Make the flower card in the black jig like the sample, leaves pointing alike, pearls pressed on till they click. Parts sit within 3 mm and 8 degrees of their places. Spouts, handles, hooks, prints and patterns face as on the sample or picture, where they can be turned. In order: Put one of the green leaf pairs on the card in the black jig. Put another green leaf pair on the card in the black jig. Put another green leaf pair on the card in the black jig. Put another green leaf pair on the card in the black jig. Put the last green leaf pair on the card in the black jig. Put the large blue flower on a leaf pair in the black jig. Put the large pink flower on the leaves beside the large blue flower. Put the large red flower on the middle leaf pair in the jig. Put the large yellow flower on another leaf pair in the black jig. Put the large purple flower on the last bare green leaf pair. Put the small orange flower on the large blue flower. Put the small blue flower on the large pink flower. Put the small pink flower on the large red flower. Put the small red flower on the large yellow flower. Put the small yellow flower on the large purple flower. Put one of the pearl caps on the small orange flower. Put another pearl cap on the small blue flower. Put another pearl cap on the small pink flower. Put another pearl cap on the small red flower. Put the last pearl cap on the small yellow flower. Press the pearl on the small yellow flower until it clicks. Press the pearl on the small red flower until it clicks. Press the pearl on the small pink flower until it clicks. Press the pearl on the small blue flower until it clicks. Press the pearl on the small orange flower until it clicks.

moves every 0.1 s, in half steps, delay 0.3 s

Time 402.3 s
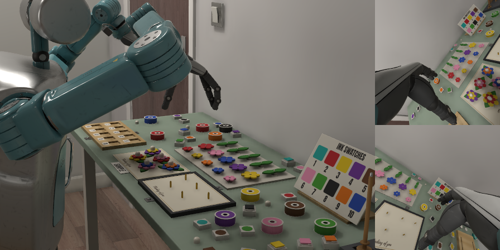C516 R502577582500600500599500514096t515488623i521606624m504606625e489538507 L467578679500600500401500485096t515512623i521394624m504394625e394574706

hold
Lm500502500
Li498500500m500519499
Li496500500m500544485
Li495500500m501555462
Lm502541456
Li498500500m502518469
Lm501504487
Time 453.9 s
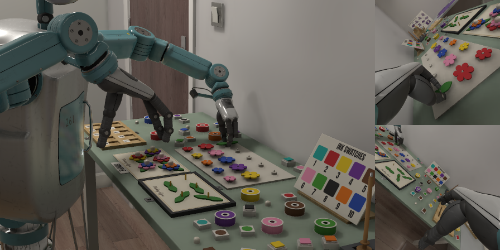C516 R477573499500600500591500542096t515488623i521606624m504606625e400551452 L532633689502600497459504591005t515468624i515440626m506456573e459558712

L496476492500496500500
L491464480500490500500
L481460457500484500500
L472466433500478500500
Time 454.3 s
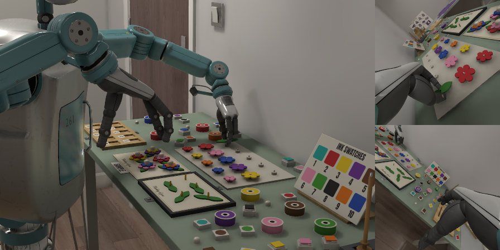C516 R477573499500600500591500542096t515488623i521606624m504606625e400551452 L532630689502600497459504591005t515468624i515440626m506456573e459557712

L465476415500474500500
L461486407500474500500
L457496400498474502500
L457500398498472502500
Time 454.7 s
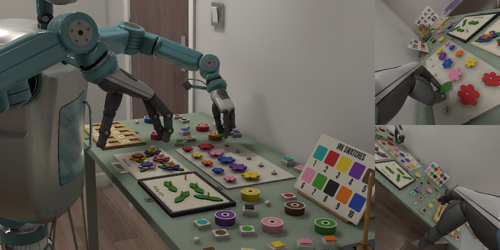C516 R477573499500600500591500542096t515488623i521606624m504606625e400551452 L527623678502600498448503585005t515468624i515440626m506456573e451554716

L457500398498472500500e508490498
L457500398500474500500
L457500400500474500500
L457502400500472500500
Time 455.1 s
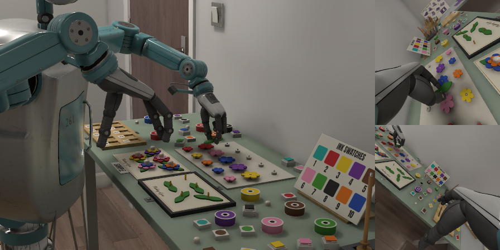C516 R477573499500600500591500542096t515488623i521606624m504606625e400551452 L519622658502600498432503573005t515468624i515440626m506456573e447554718

L459502401498472500500
L461506401498472500500
L461512403498472498500e594518433
L463518407498472498500e599524417
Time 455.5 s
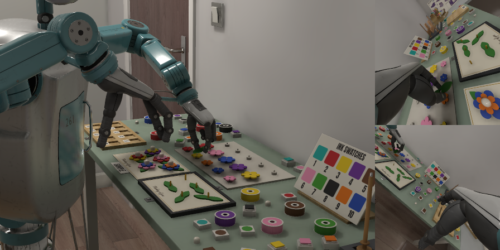C516 R477573500500600500591500542096t515488623i521606624m504606625e400551452 L509622637503600499420502560005t515468624i515440626m506456573e455552715

L469520421498476500500
L478518443498480500500
L485512469500486500500
L492504488500492500500
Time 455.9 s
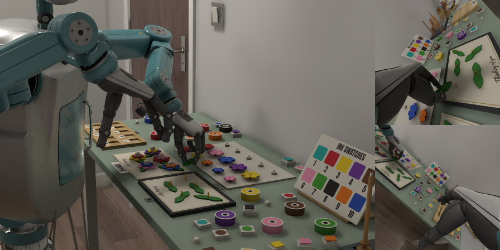C516 R477573499500600500591500542096t515488623i521606624m504606625e400551452 L501625617503600499410504543005t515468624i515440626m506456573e474556701

hold
hold
hold
L502508500500498500500
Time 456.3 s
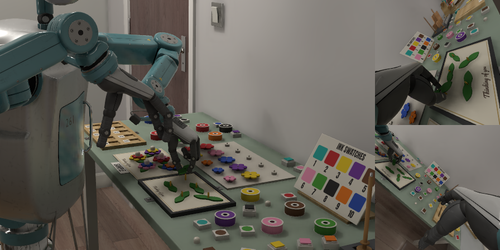C516 R477573499500600500591500542096t515488623i521606624m504606625e400551452 L499627611504600499406504535005t515468624i515440626m506456573e482561691

L504514500500496500500
L504516500
L502514500
L500516500
L500514500t501499500i500501500
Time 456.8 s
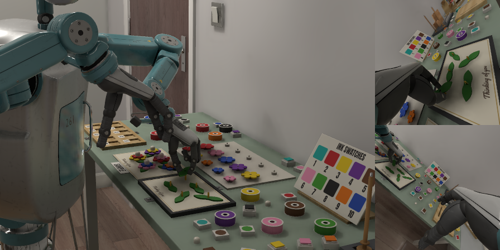C516 R477573499500600500591500542096t515488623i521606624m504606625e400551452 L499629611504600499406504534005t515468624i515440626m506456573e482562691

L500510500t500499500
Lt500501500i500499500
L500494500t500501500
L500486502t500502500i500498500
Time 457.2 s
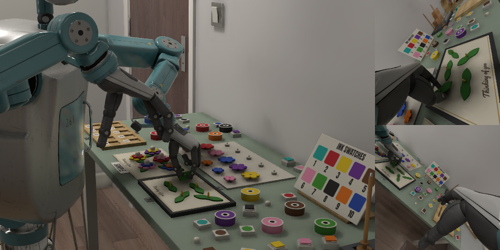C516 R477573499500600500591500542096t515488623i521606624m504606625e400551452 L499632611504600499406504533005t515468625i515439626m506456573e482564690

L500476502t500503500i500497500
L500470500t500504500i500495500
L500470498m500500501
L500476500e502480500
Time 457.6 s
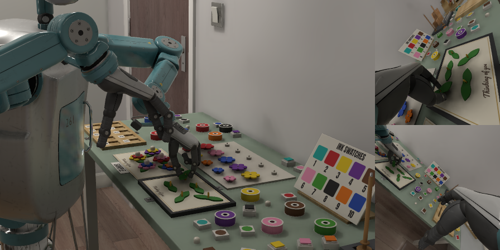C516 R477573499500600500591500542096t515488623i521606624m504606625e400551452 L499630611503600499406504533007t515470625i516438626m506456573e482564691

L500486500
hold
hold
hold
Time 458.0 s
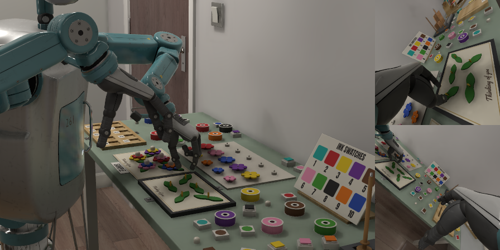C516 R477573499500600500591500542096t515488623i521606624m504606625e400552452 L499625611504600499406504533013t515473625i516434626m506456574e482560691

Lt500501500i499498500
Lt500509502i499488502
Lt500523502i499475502
Lt500532499i500467498
Lt501530497i501473496
hold
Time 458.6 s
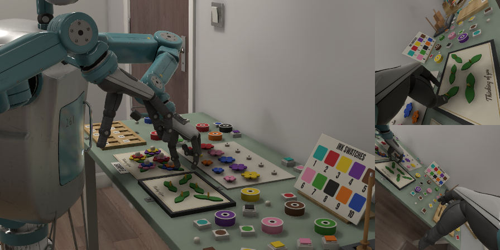C516 R477573499500600500591500542096t515488623i521606624m504606625e400552452 L499624611504600499406504533022t515478626i515426627m506456574e482559691

hold
hold
hold
hold
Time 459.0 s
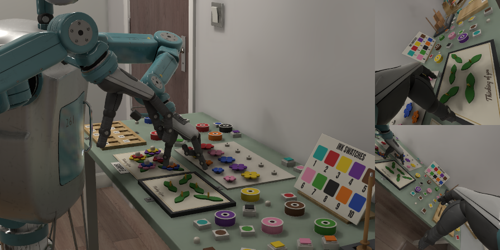C516 R477573499500600500591500542096t515488623i521606624m504606625e400552452 L499624611504600499406504533069t515510623i515397625m506456574e482559691

hold
L510492512500504500500t500489502i500505501
L521486527500508500500t500484501i500511501
L536486547500510502500t500484497i500512500
L550490564502512502500t500487490i500508498
L559494576502514502500t500487484i499508490
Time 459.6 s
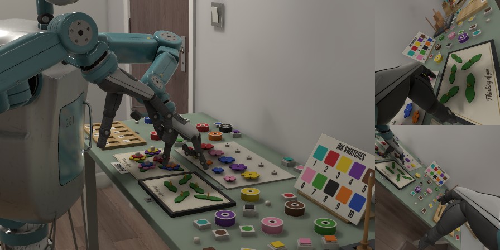C516 R477573499500600500591500542096t515488623i521606624m504606625e400552452 L500624612504600499406504535068t516510623i516398625m506456574e482559692

L563498580500516502500t500492488i500512483e440476550
L565508582500514502500t500496492
L565518580500514500500t500494497i500504502m500500499
L561534578500514500500t498499499i500500498m500500501
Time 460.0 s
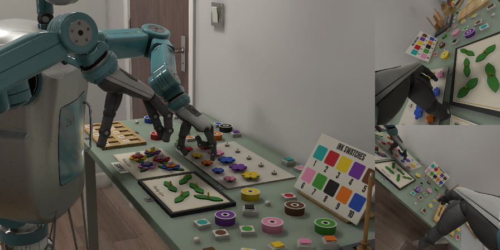C516 R477573499500600500591500542096t515488623i521606624m504606625e400552452 L510622624502600500410502543040t516489615i515413623m506456574e471555704

L556540572502514500500t500501499
L542538555502514502500t500502500m500500501
L529526535502510500500i500499498
L515514519
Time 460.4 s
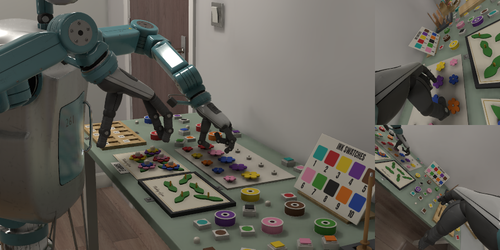C516 R477573499500600500591500542096t515488623i521606624m504606625e400551452 L523625641501600499414501552028t516482607i515422614m506456574e462553710

L504506506500502500500
hold
hold
hold
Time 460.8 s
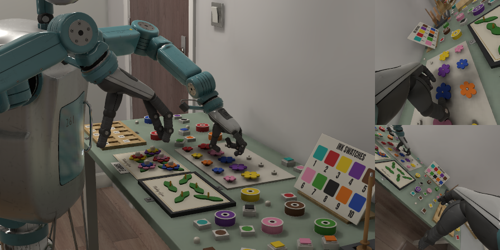C516 R477573499500600500591500542096t515488623i521606624m504606625e400551452 L530631649501600500418501557030t515484607i516421608m506456575e463553710

hold
hold
L498500500
hold
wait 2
